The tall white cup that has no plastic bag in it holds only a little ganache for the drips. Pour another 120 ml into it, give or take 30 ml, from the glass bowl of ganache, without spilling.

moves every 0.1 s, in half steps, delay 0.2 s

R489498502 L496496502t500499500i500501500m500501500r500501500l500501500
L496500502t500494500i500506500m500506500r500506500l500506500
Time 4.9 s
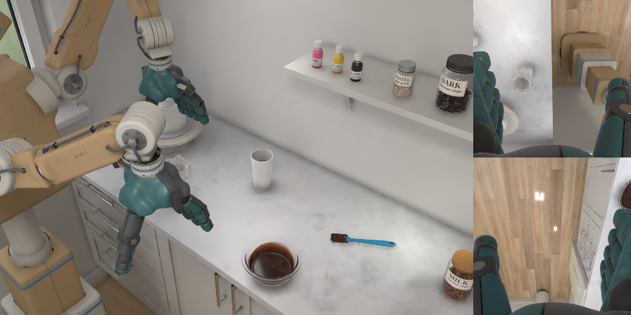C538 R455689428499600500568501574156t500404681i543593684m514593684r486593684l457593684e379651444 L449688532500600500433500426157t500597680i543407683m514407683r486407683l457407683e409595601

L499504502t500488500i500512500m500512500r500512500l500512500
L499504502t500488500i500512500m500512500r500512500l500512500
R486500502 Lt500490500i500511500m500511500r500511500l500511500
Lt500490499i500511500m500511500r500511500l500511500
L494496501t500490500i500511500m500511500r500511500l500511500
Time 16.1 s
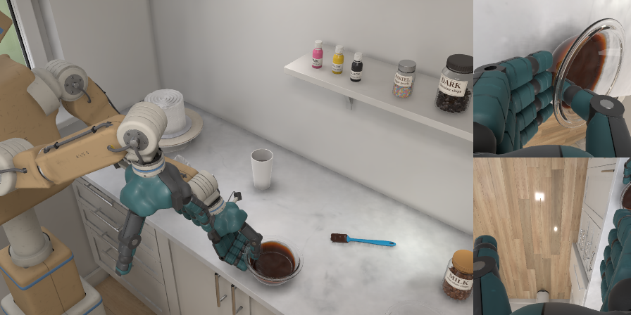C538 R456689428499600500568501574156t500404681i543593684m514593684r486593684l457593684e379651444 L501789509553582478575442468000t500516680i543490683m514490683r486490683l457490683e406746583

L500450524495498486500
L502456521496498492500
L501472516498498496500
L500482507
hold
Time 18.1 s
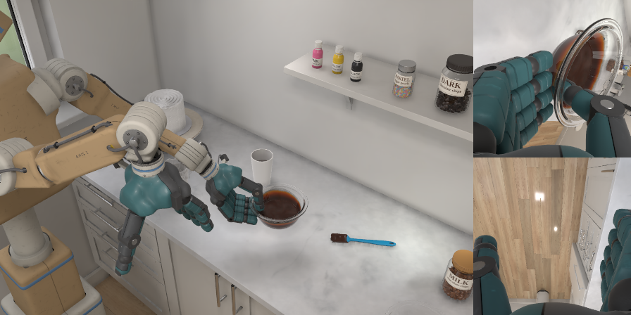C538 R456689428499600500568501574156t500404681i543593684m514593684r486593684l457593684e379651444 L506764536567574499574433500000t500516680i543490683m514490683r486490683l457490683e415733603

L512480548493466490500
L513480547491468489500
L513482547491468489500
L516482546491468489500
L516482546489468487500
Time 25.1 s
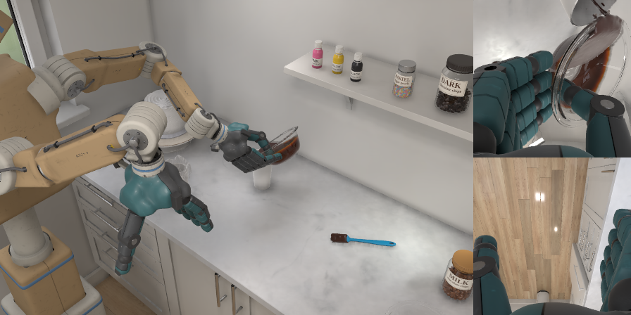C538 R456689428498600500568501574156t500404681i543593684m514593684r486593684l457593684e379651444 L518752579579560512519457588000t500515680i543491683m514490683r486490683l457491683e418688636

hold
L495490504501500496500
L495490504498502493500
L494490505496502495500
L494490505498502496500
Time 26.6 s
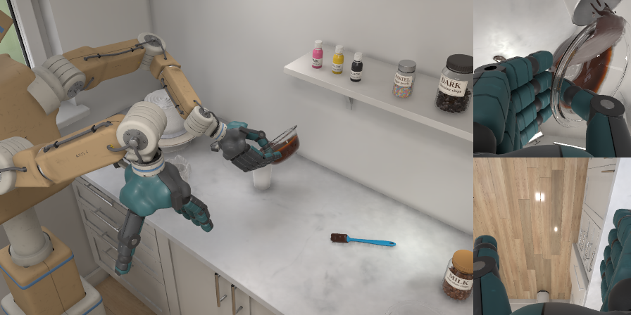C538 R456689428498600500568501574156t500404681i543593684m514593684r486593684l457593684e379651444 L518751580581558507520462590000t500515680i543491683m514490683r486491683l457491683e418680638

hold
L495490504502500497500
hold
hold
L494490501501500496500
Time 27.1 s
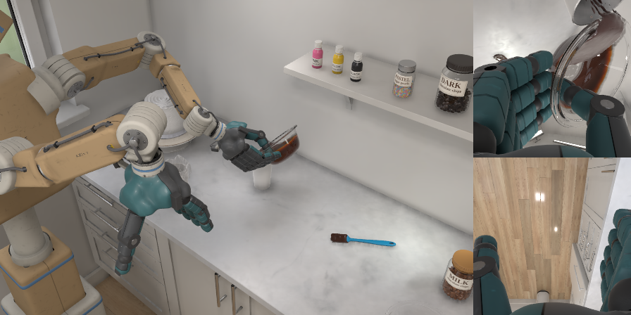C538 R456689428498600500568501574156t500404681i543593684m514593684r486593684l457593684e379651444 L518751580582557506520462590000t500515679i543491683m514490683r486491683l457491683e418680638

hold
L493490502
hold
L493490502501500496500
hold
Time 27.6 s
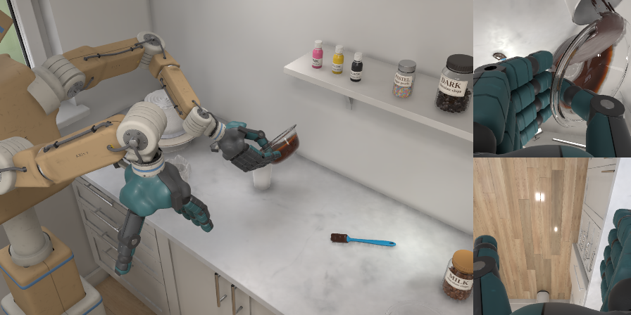C538 R456689428498600500568501574156t500404681i543593684m514593684r486593684l457593684e379651444 L518751580582556506519463591000t500515679i543491683m514490683r486491683l457491683e418680638

hold
hold
hold
L495490504501500496500
hold
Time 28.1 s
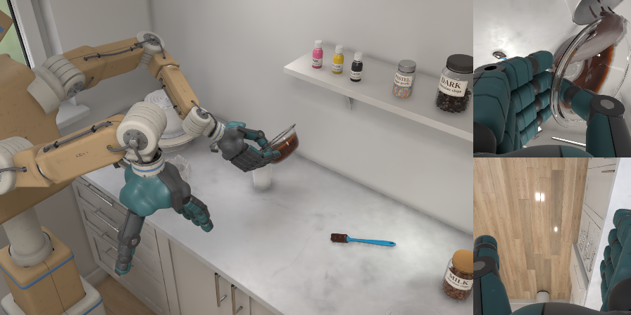C538 R456689428498600500568501574156t500404681i543593684m514593684r486593684l457593684e379651444 L517751580583556505519463591000t500515679i543491683m514490683r486491683l457491683e417680638

hold
L493492502
L493492502500500497500
hold
L493490502502500497500
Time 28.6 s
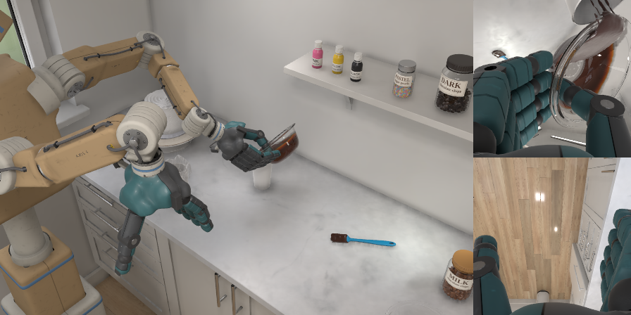C538 R456689428498600500568501574156t500404681i543593684m514593684r486593684l457593684e379651444 L517751580583555505519463591000t500515679i543491683m514490683r486491683l457491683e417680638

hold
hold
L496490502
hold
hold
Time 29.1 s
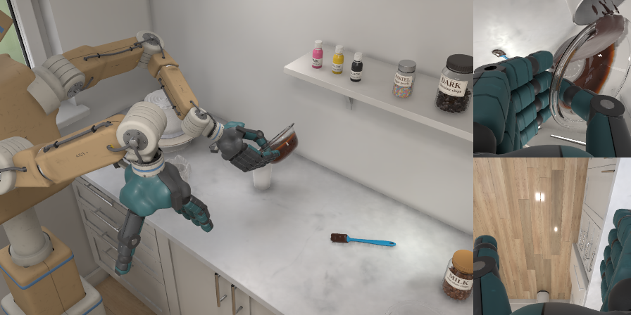C538 R456689428498600500568501574156t500404681i543593684m514593684r486593684l457593684e379651444 L517751580584554504518464591000t500514679i543491683m514490683r486491683l457491683e417680639

hold
hold
hold
hold
hold
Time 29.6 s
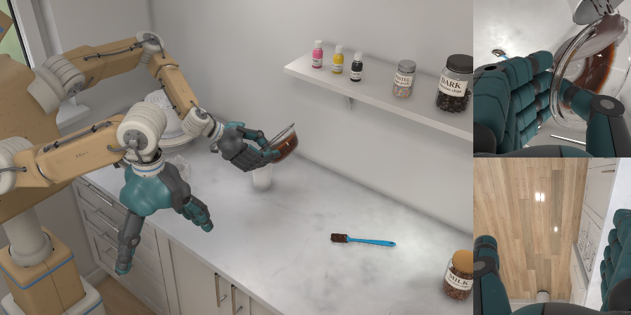C538 R456689428498600500568501574156t500404681i543593684m514593684r486593684l457593684e379651444 L517751580584554504518464591000t500514679i543491683m514490683r486491683l457491683e417680639

hold
hold
hold
hold
hold
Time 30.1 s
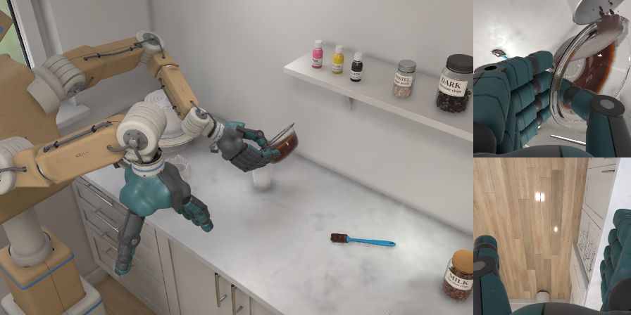C538 R456689428498600500568501574156t500404681i543593684m514593684r486593684l457593684e379651444 L517751580584554504518464591000t500514679i543491683m514490683r486491683l457491683e417680639

L493490502501500496500
L492488504498500493500
L492488504498500493500
L492488504
L492490504501500496500
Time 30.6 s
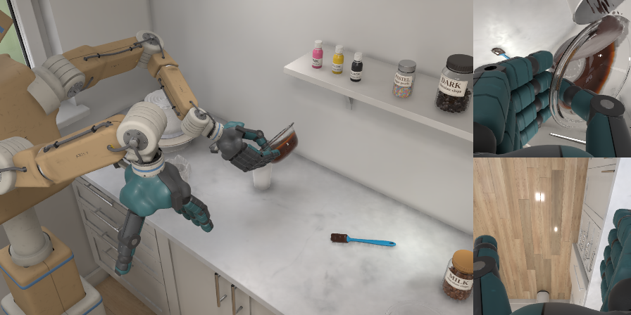C538 R456689428498600500568501574156t500404681i543593684m514593684r486593684l457593684e379651444 L517750581585553503518466592000t500514679i543491683m514490683r486491683l457491683e416679639

L495490504
hold
hold
hold
hold
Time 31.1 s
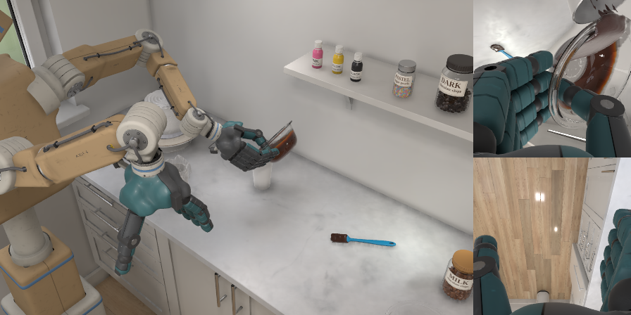C538 R456689428498600500568501574156t500404681i543593684m514593684r486593684l457593684e379651444 L517750581586551503517466593000t500514679i543491683m514490683r486491683l457491683e416678639

hold
hold
hold
hold
hold
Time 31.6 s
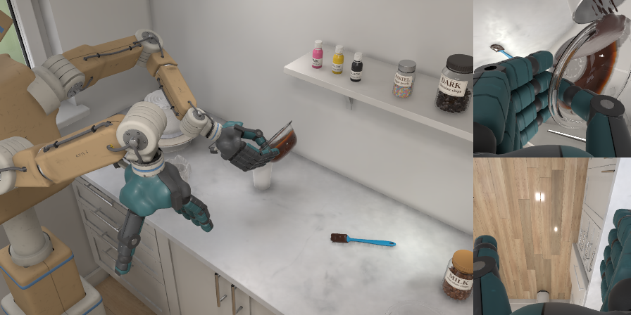C538 R456689428498600500568501574156t500404681i543593684m514593684r486593684l457593684e379651444 L517750581586551503517466593000t500514679i543491683m514490683r486491683l457491683e416678639

hold
L497492500506500502500
L498496499510500507500
L502496497515500513500
L505496494517498517500
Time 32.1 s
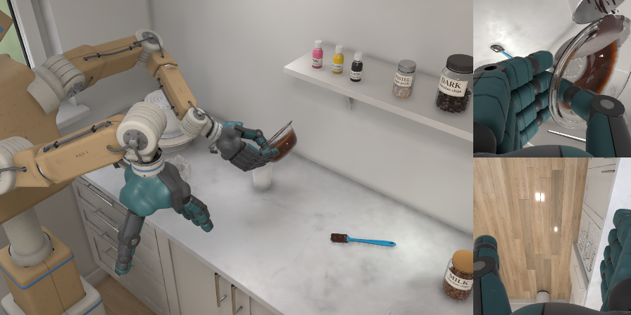C538 R456689428498600500568501574156t500404681i543593684m514593684r486593684l457593684e379651444 L517750581585553504518465592000t500514679i543491683m514490683r486491683l457491683e417679639

L505496494517500520500
L502498494517500520500
L502496497515500516500
L498496496513500512500
L498494499513500509500
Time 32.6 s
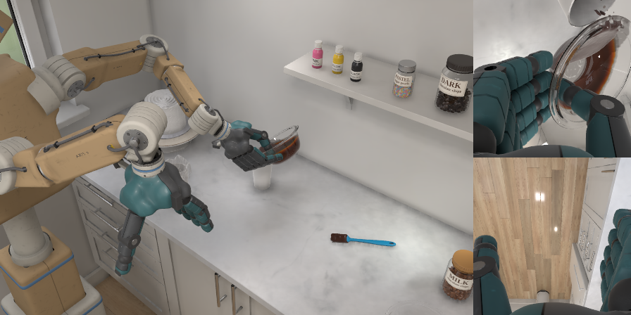C538 R456689428498600500568501574156t500404681i543593684m514593684r486593684l457593684e379651444 L519752579574566512525456586000t500514679i543491683m514490683r486491683l457491683e422684634

L498494499510500507500
L498494499508500506500
L497494500508500506500
L497494500508500506500
L496492499506500505500
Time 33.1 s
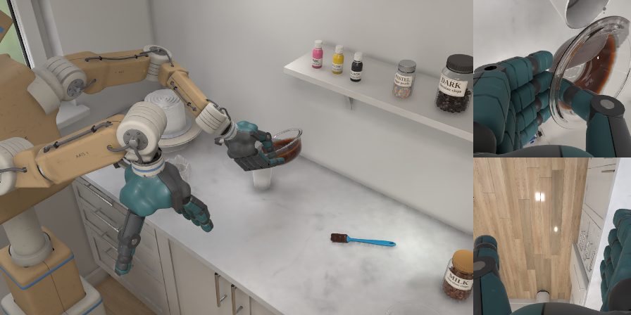C538 R456689428498600500568501574156t500404681i543593684m514593684r486593684l457593684e379651444 L520753579567572518530452583000t500514679i543491683m514490683r486490683l457491683e424690631

L496494499506498505500
L497492500506500505500
L497494500506500502500
L496492502506500499500
hold
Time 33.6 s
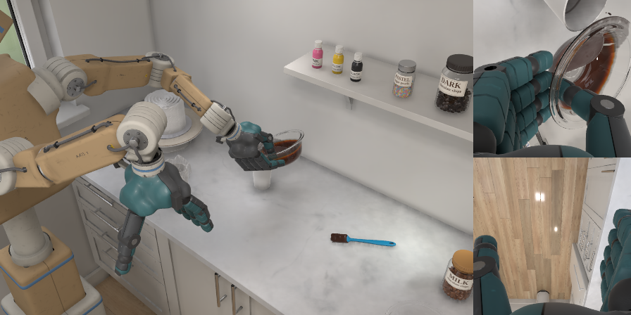C538 R456689428498600500568501574156t500404681i543593684m514593684r486593684l457593684e379651444 L520754578562576521533451580000t500514679i543491683m514490683r486490683l457491683e426694628

L494490501
L494490501501500498500
hold
hold
hold
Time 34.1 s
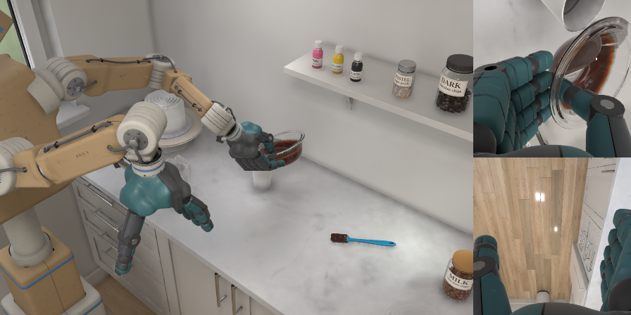C538 R456689428498600500568501574156t500404681i543593684m514593684r486593684l457593684e379651444 L520754578561576522533450580000t500514679i543491683m514490683r486490683l457491683e426694628

hold
hold
hold
hold
hold
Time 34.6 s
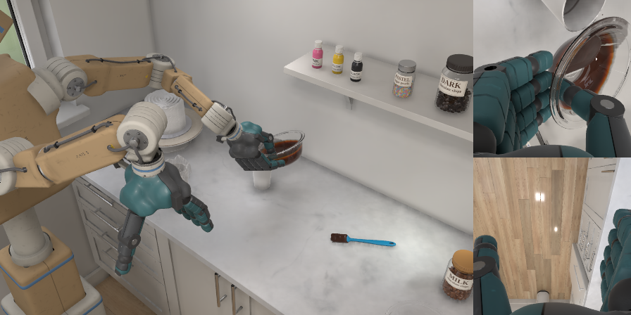C538 R456689428498600500568501574156t500404681i543593684m514593684r486593684l457593684e379651444 L520754578561576522533450580000t500514679i543491683m514490683r486490683l457491683e426694628

hold
hold
hold
hold
hold
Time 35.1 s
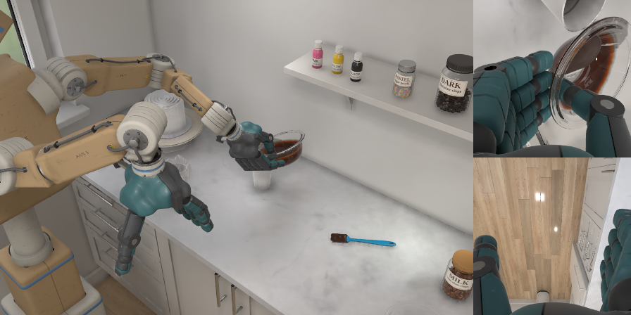C538 R456689428498600500568501574156t500404681i543593684m514593684r486593684l457593684e379651444 L520754578561576522533450580000t500514679i543491683m514490683r486490683l457491683e426694628

hold
L497492500
L498490496
L499490492504502498500
L499490487506504499500
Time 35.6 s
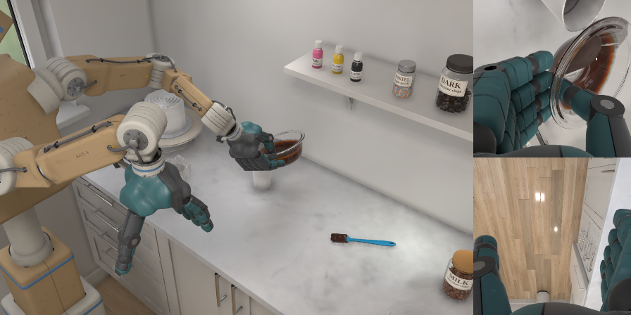C538 R456689428498600500568501574156t500404681i543593684m514593684r486593684l457593684e379651444 L520754578561576522533450580000t500514679i543491683m514490683r486490683l457491683e426695627

L499492484507506500500
L496494482507508500500
L490496476510512500500
L487496471513516502500
L484498461518520503500
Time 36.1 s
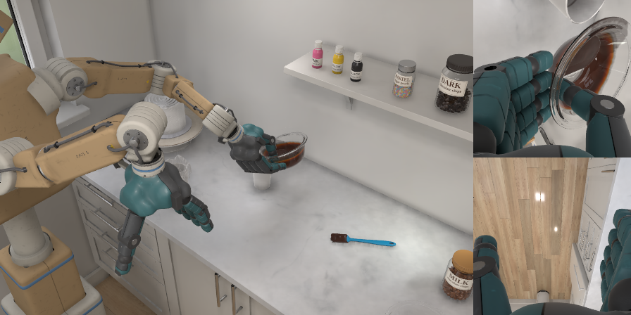C538 R456689428498600500568501574156t500404681i543593684m514593684r486593684l457593684e379651444 L521754574561576522538447576000t500514679i543491683m514490683r486490683l457491683e427701623

L481500454518524503500
L477504451518528506500
L475504452518530506500
L474502454516530505500
L475502457516530505500
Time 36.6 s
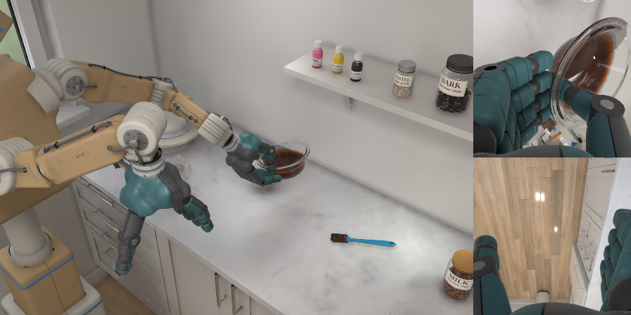C538 R456689428498600500568501574156t500404681i543593684m514593684r486593684l457593684e379651444 L517756563561577519556441557000t500514679i543491683m514490683r486490683l457491683e426713615

L476502455515530506500
L477504453512530507500
L477504453511532505500
L477504453511532505500
L478504452511532505500
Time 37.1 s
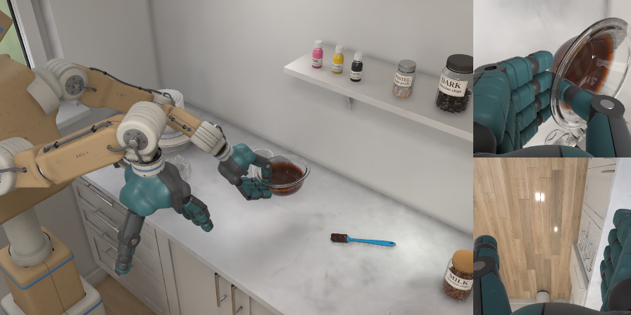C538 R456689428498600500568501574156t500404681i543593684m514593684r486593684l457593684e379651444 L512759550560579512574440531000t500514679i543490683m514490683r486490683l457491683e424722609

L477506451509532504500
L479510450506534505500
L481512449505534504500
L482516447503534502500
L482520443503534500500
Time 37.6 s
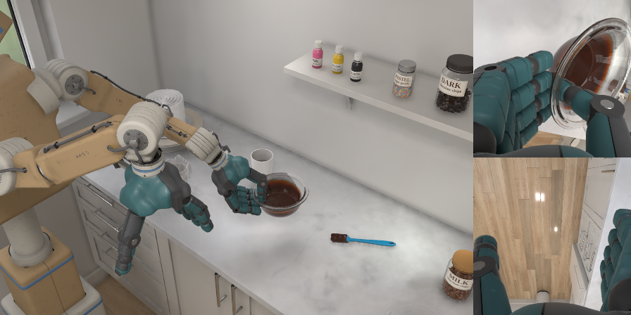C538 R456689428498600500568501574156t500404681i543593684m514593684r486593684l457593684e379651444 L507763536556583500583444501000t500514679i543491683m514490683r486490683l457491683e422728601

L483528438500534497500
L481538434500534497500
L483550435500530497500
L484558437500524497500
L485560447498514499500
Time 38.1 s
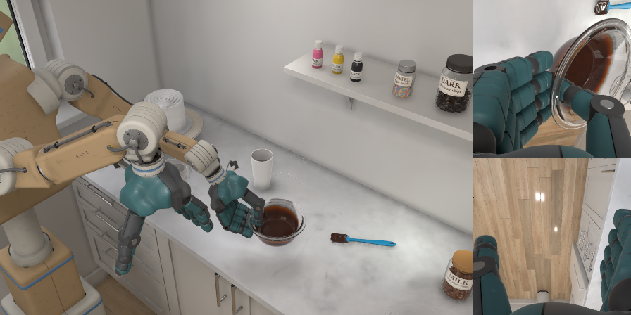C538 R456689428498600500568501574156t500404681i543593684m514593684r486593684l457593684e379651444 L503773520552584485580445474000t500514679i543491683m514490683r486490683l457491683e416738591

L487554461497506498500
L489544477
L491534491
L494520498
L496508499
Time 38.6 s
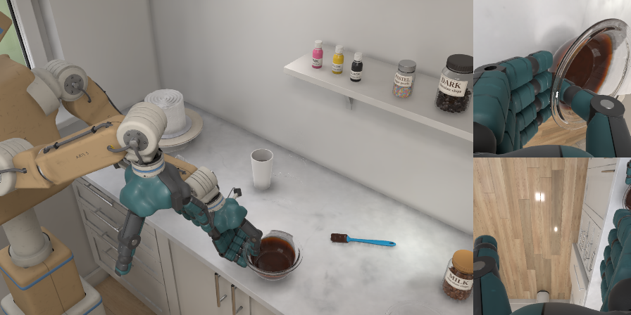C538 R456689428498600500568501574156t500404681i543593684m514593684r486593684l457593684e379651445 L501789508550584479577446467000t500514679i543490683m514490683r486490683l457491683e409745580

L496500499
hold
L497492500
hold
hold
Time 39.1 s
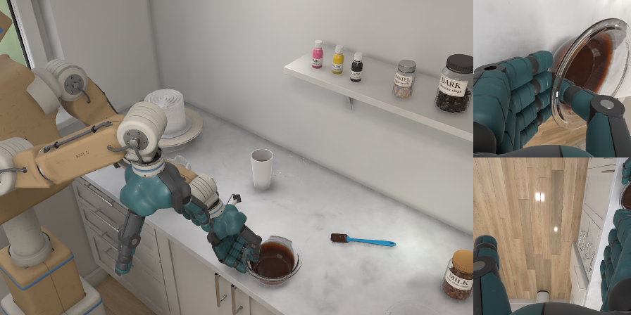C538 R456689428498600500568501574156t500404681i543593684m514593684r486593684l457593684e379651445 L501792508551584479577445467000t500514679i543490683m514490683r486490683l457491683e408746580

hold
hold
L497492498
hold
hold
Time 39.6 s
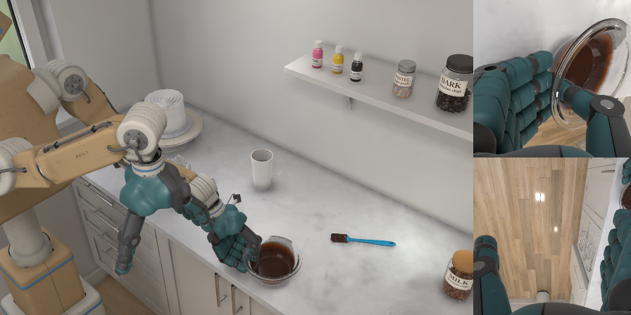C538 R456689428498600500568501574156t500404681i543593684m514593684r486593684l457593684e379651445 L501792508551584479577445467000t500514679i543490683m514490683r486490683l457491683e408746580

hold
hold
hold
hold
hold
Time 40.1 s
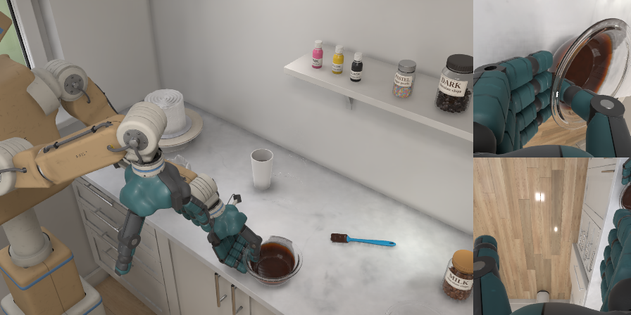C538 R456689428498600500568501574156t500404681i543593684m514593684r486593684l457593684e379651445 L501792508551584479577445467000t500514679i543490683m514490683r486490683l457491683e408746579

hold
hold
L497496500498500499500t500482491i500508497m500508497r500507497l500508497
Lt500495498i500502499m500502499r500502499l500502499
Lt500501500i500499500m500499500r500499500l500499500
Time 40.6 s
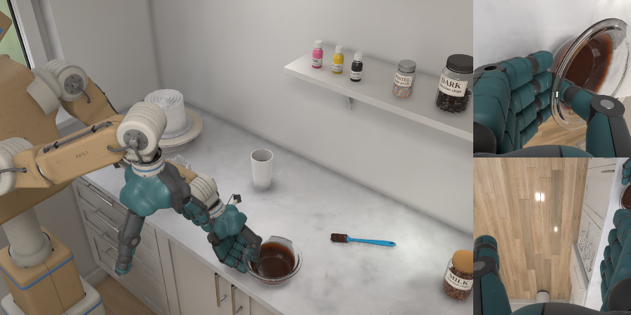C538 R456689428498600500568501574156t500404681i543593684m514593684r486593684l457593684e379651445 L501792508550584479577445467000t500514679i543490683m514490683r486490683l457491683e408746579

Lt500501500i500498500m500498500r500498500l500498500
Lt500501500i500498500m500498500r500498500l500498500
Lt500502500i500498500m500498500r500498500l500498500
Lt500506500i500493500m500492500r500492500l500493500
Lt500510500i500490500m500488499r500488499l500490500
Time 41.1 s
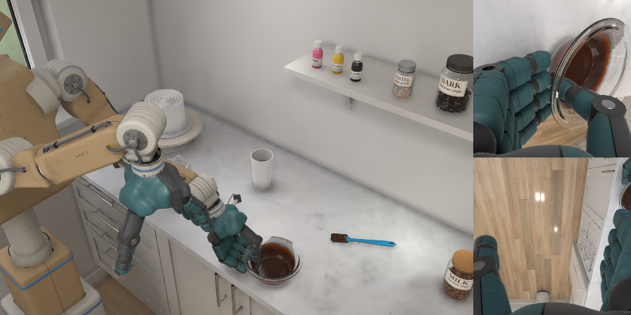C538 R455689428498600500568501574156t500404681i543593684m514593684r486593684l457593684e379651445 L501792508551584479577445468004t500517680i543488684m514488684r486488684l457488684e408746580

Lt500508500m500490500r500490500
Lm500495500r500495500
hold
hold
L494494501t500504500i500497500m500497500r500497500l500497500
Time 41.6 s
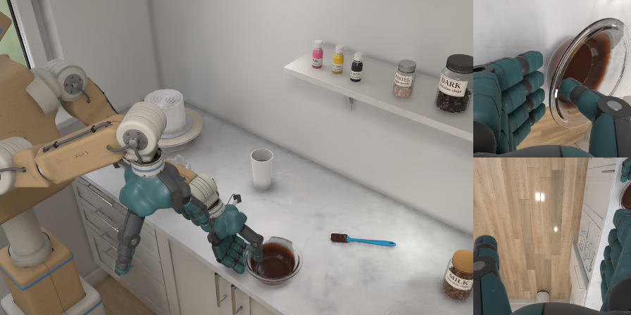C538 R456689428498600500568501574156t500404681i543593684m514593684r486593684l457593684e379651445 L501792508551583479577445468023t500525680i543477684m514477684r486477684l457477684e408746580

L492488501t500509500i500491500m500491500r500491500l500491500
L488480503t500510500i500490500m500490500r500490500l500490500
L482464507
L476448510t500505500
L469430512
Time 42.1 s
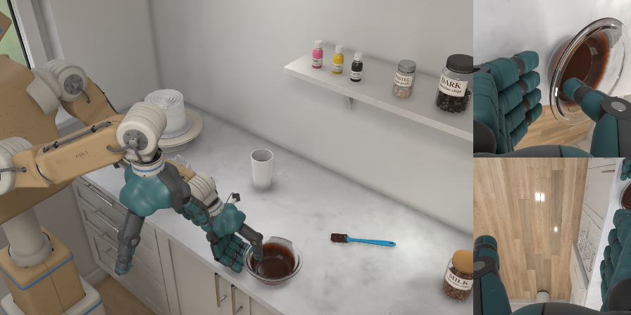C538 R456689428498600500568501574156t500404681i543593684m514593684r486593684l457593684e379651445 L500789509551583479577445468039t500533680i543469684m514469684r486469684l457469684e407746582

L468418514
L469410512
L472410512
L474416508
L478428506
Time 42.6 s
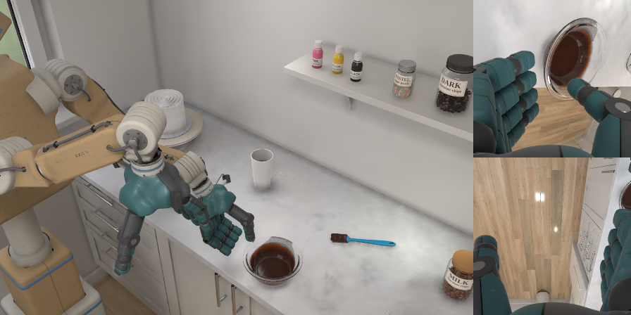C538 R455689428498600500568501574156t500404681i543593684m514593684r486593684l457593684e379651445 L492770512551583479577445468044t500536680i543467684m514467684r486467684l457467684e412741590

L485448504
L490466503
hold
L497492500
hold
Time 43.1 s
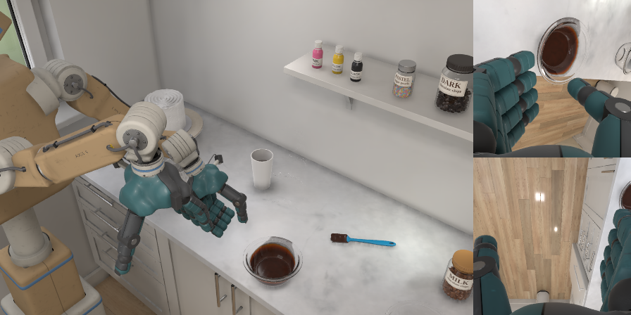C538 R456689428498600500568501574156t500404681i543593684m514593684r486593684l457593684e379651445 L488756513551583479577445468044t500536680i543467684m514467684r486467684l457467684e418736593

hold
hold
hold
hold
hold
